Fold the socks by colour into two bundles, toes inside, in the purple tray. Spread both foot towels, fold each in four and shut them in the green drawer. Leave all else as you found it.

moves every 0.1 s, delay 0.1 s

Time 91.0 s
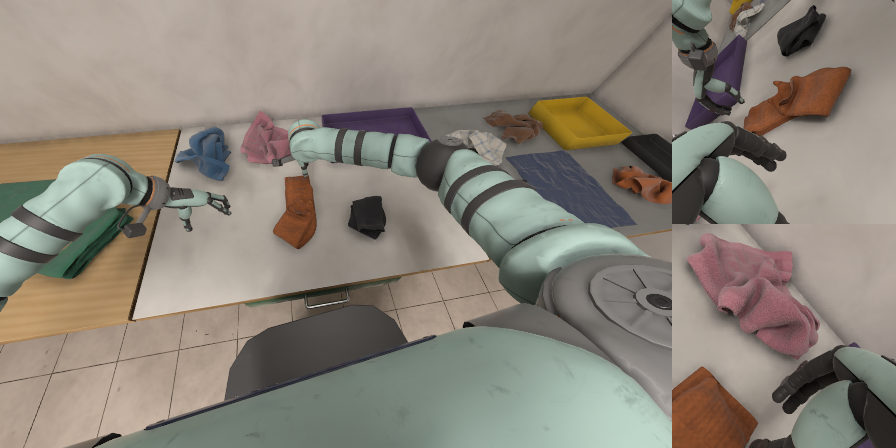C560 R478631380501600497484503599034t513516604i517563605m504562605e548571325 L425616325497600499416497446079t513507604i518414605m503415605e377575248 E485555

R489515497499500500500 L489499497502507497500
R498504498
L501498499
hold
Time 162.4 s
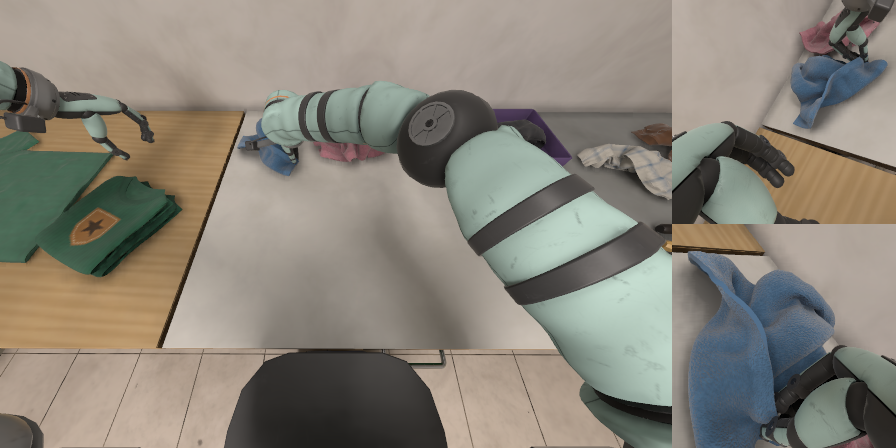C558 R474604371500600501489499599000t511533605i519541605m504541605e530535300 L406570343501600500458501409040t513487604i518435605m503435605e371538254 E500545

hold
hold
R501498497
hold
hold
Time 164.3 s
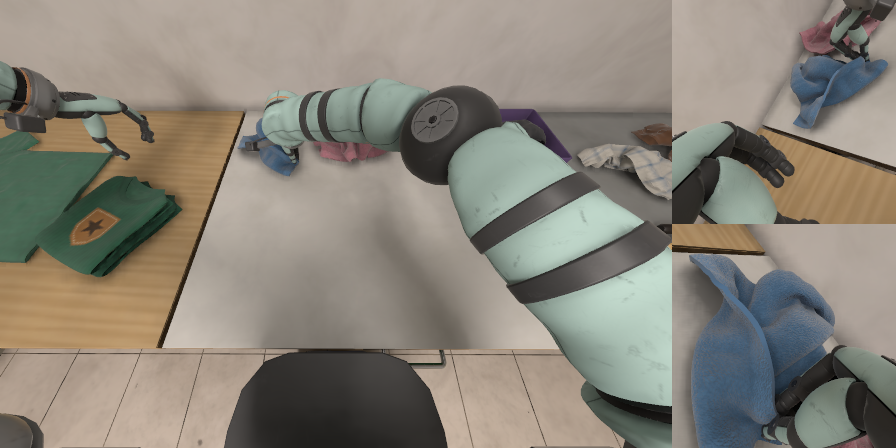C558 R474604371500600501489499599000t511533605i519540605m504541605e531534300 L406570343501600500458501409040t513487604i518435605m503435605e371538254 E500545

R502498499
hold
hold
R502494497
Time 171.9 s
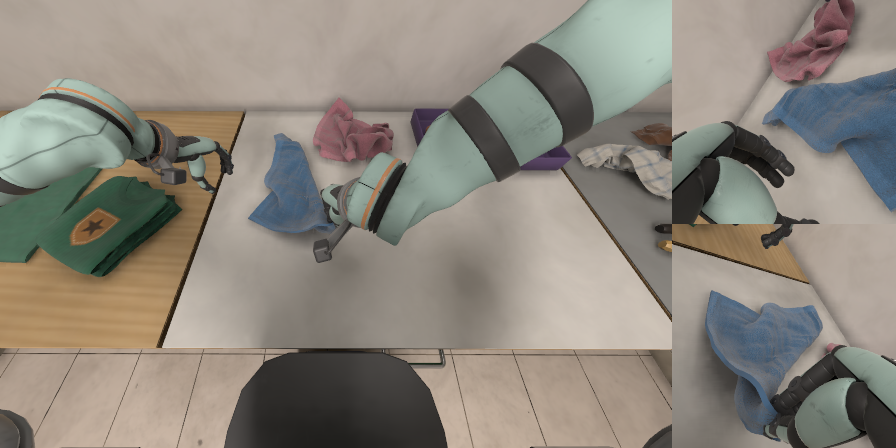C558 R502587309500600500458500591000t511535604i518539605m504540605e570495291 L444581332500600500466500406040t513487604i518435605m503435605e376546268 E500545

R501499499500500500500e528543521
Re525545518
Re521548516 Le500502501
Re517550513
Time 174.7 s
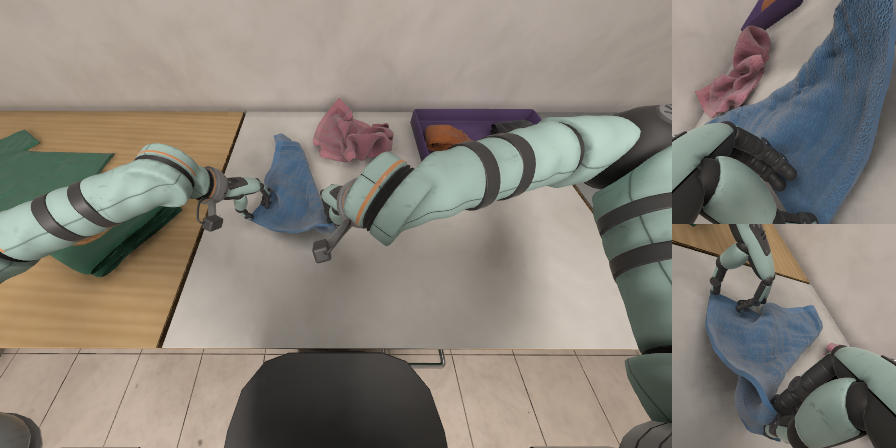C558 R502587309500600500458500591000t511535604i518539605m504540605e585541302 L458604329500600500436500423030t513482605i518440606m503439606e381564271 E500545

L500504500
L501504500
L501503499
L501501499
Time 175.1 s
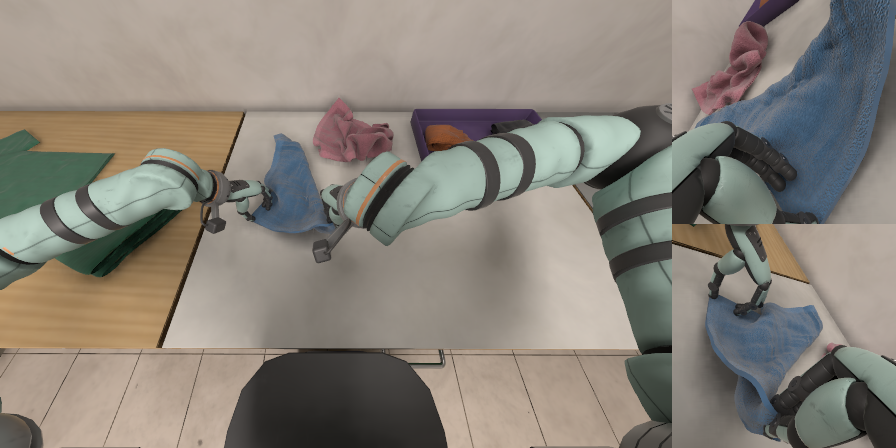C558 R502587309500600500458500591000t511535604i518539605m504540605e585541302 L458606329500600500436500423030t513482605i518440605m503439605e381565271 E500545

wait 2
Lt500494500i500505500m500505500
L501500500
L502500500i500506500m500505500
L502500500t500495500i500506500m500505500
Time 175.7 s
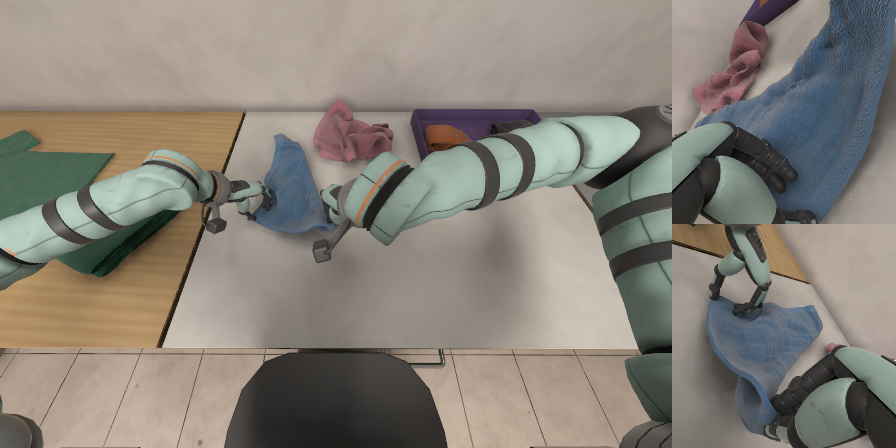C558 R502587309500600500458500591000t511535604i518539605m504540605e585541302 L458606329500600500436500423022t513478605i518443606m503443605e381565271 E500545

Lt500496500i500506500m500505500
L501500500t500496500i500506500m500505500
L502501500t500495500i500506500m500505500
L502501501t500495500i500506500m500505500
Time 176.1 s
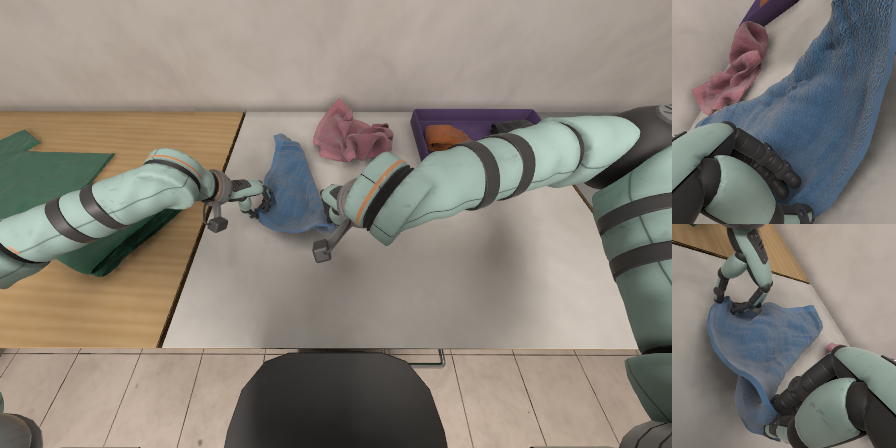C558 R502587309500600500458500591000t511535604i518539605m504540605e585541302 L458606330500600500436500423012t513474605i517450606m503449605e382566272 E500545

Lt500494500i500507500m500505500
L501501500t500494500i500507499m500505500
L501501500t500494499i500508498m500505500
Lt500492499i500507498m500505500
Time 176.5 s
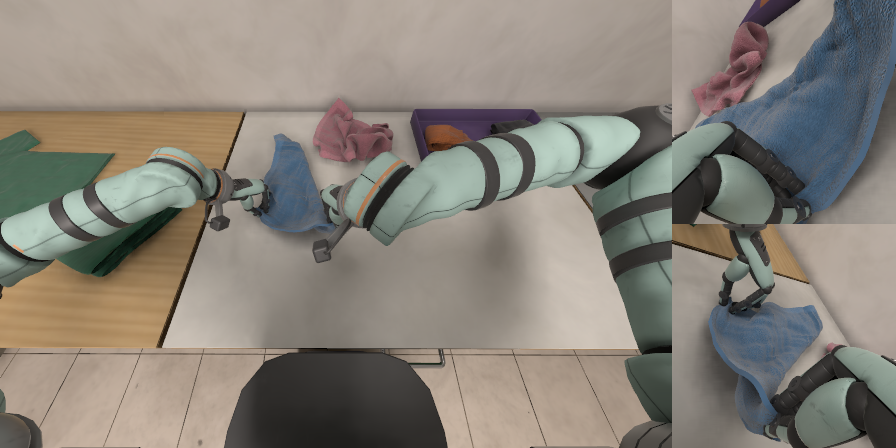C558 R502587309500600500458500591000t511535604i518539605m504540605e585541303 L459606330500600500436500423003t513471606i518456606m503454605e382566272 E500545

Lt500497499m500506500
Li500502500m500506500
Lt500493498i499504499m500502499
L500501499t502477492i498513494m501506496
L500500499t504463482i497522488m501510493
R500497502501501500500 L500495499t506455472i496529482m501514491e501502501
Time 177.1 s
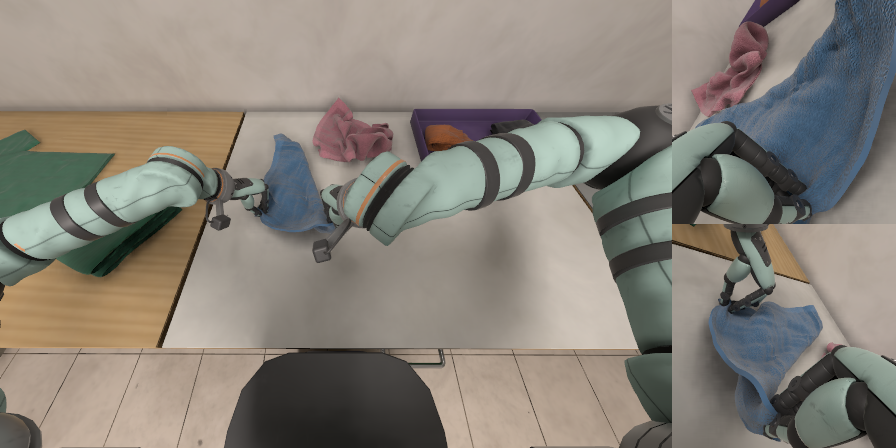C558 R502587309500600500458500591000t511535604i518539605m504540605e585541303 L459606331500600500436500423000t514469606i519458605m504458606e382566273 E500545

R500496505502503500500 L500489498
R500495506502503501500 L500483497
R500495507502503501500 L500479497
R501494509503503501500 L498476497501498499500
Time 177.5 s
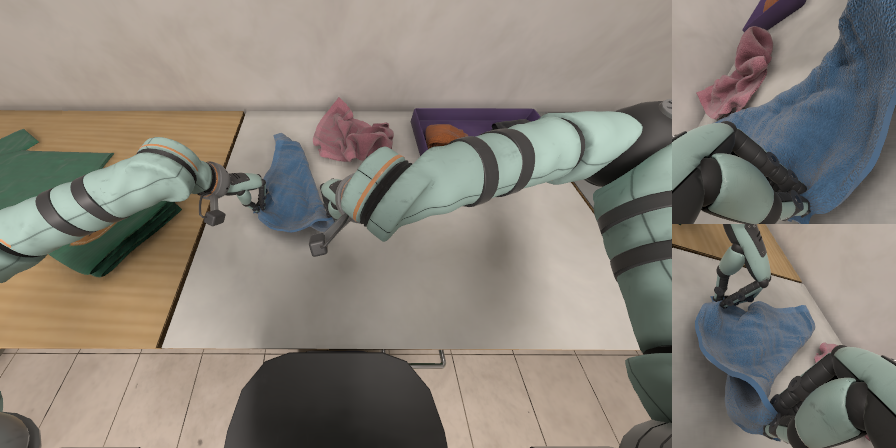C558 R502585312499600503462497592000t511535604i518539605m504540605e585539302 L459599330500600500436500423000t513468605i518458605m504457606e381562273 E500545

R501493512504503502500 L495474497503496498500
R501493515505504502500 L492471496505493497500
R501493517505504502500 L490470496506491496500
R501493516505503502500 L490472496506491496500
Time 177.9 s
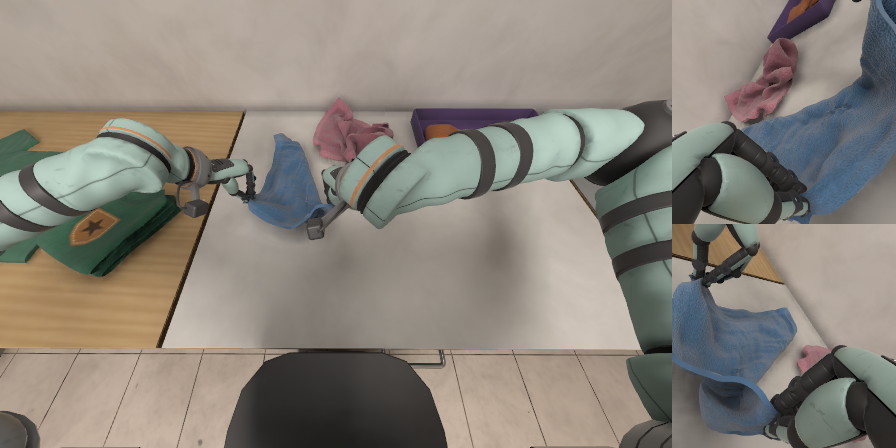C558 R502583319497599510467490594000t511535604i518539605m504540605e585539302 L455588329504600507444508418000t513468605i518458605m504457606e377555269 E500545

R501494514504502502500 L492476496505492497500
R501496507503501501500 L496486497503496498500
L499495499
R500498500
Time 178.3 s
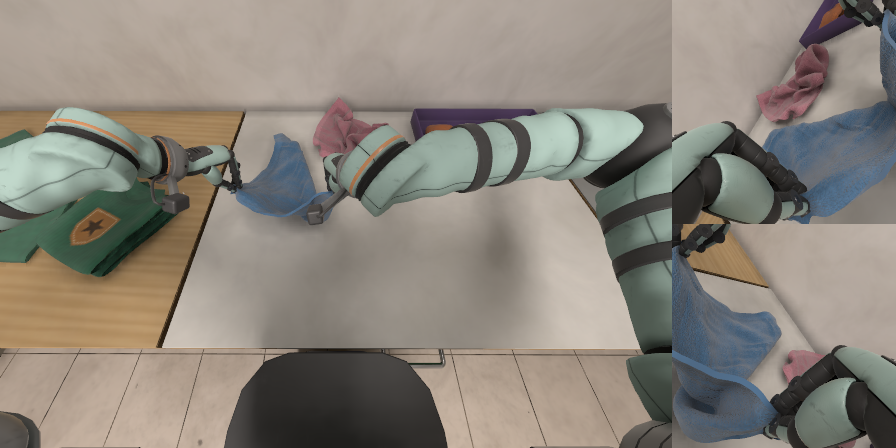C558 R502581323496599514469486594000t511535604i518539605m504540605e586540302 L453581328507599512450514414000t513468605i518458605m504457606e375551265 E500545

hold
hold
R501498498
R501494498e500498498 L501493498e501497501
R501487498e500491496 L501486498e502488499
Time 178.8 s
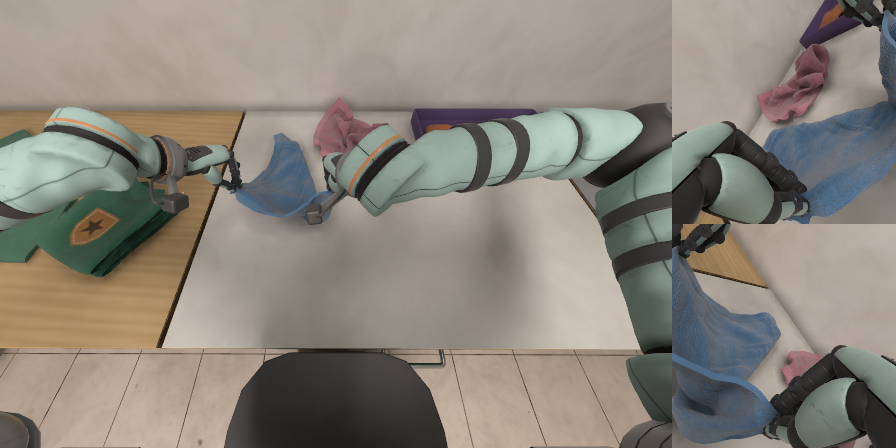C558 R502581323496599514469486594000t511535604i518539605m504540605e586539302 L453581328507599512450514414000t513468605i518458605m504457606e375550265 E500545

R501480497501501500500e500483493 L501480498501499500500e502480497
R501475497e500478491 L500475497e503476497
R501471498e501476491 L500471498e503474497
R501475499e501479491 L501475499e504478499
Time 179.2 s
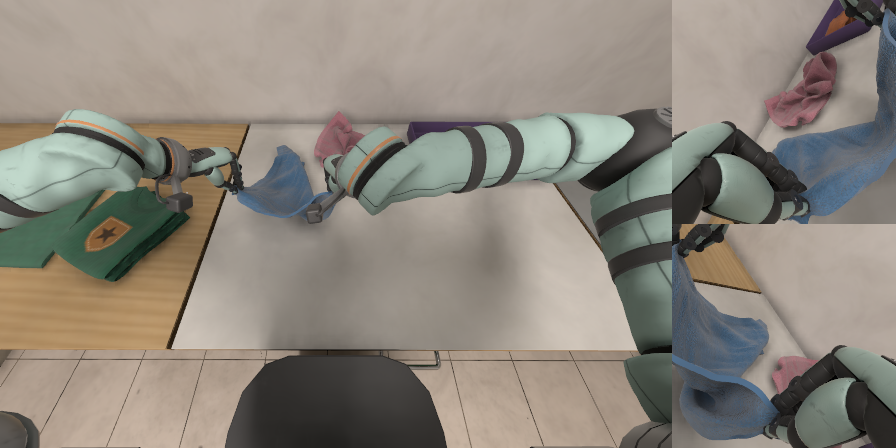C556 R502581328496599515469485594000t511535604i518539605m504540605e586538304 L453581333507599513451515414000t513468605i518458605m504457606e376548268 E500545

R501479500e501481492 L502478500e504480498
R501480500e501482492 L501479500e503480498
R501480499e501482493 L501480499e503481498
R501481498e501484493 L501482499e503483498
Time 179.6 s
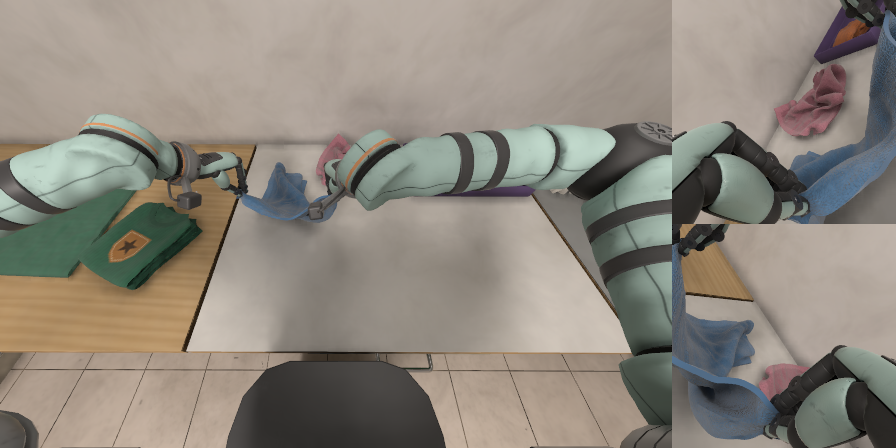C553 R502582334496599515469485594000t511535604i518539605m504540605e586540306 L453582339507599513451514414000t513468605i518458605m504457606e377550272 E500545

R501480499e500483493 L501480499e503481498
R500479500e500482493 L500479499e503480498
R501479499e500483493 L500478499e503480498
R501479499e500483493 L501479499e503479499
